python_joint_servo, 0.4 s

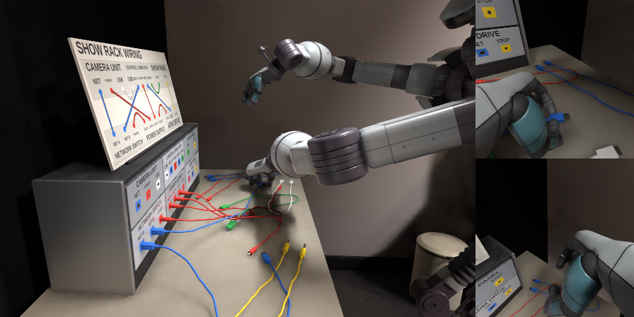R joints 128 62 -89 115 53 -96 128, 775 -349 1142, 45 16 -88, 35 -94 0, 21, tips 24 29 134, 25 87 135, 9 54 92. L joints 102 6 -98 85 38 -46 97, 716 -343 803, -10 -46 -88, -97 22 0, 1, tips 24 -42 133, 28 -71 136, 9 -56 78. Torso joints 423. Base. Camera 698 960 1275, 8 -96 -26, -100 -8 -1
right.servo_j([2.243, 1.076, -1.554, 2.005, 0.919, -1.668, 2.230])
right.gripper.move(0.021)
right.move_thumb(0.024, 0.029, 0.134)
right.move_index(0.025, 0.087, 0.135)
right.move_middle(0.009, 0.054, 0.092)
left.servo_j([1.782, 0.103, -1.718, 1.482, 0.662, -0.800, 1.686])
left.gripper.move(0.001)
left.move_thumb(0.024, -0.042, 0.133)
left.move_index(0.028, -0.071, 0.136)
left.move_middle(0.009, -0.056, 0.078)
torso.move(0.423)
base.move(0.000, 0.000, 0.000)

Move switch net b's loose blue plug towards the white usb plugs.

right.servo_j([2.244, 1.076, -1.553, 2.004, 0.920, -1.668, 2.229])
right.move_middle(0.009, 0.054, 0.093)
left.servo_j([1.777, 0.103, -1.722, 1.473, 0.663, -0.786, 1.686])
left.gripper.move(0.000)
left.move_thumb(0.027, -0.056, 0.126)
left.move_index(0.031, -0.055, 0.126)
left.move_middle(0.009, -0.057, 0.076)
torso.move(0.422)
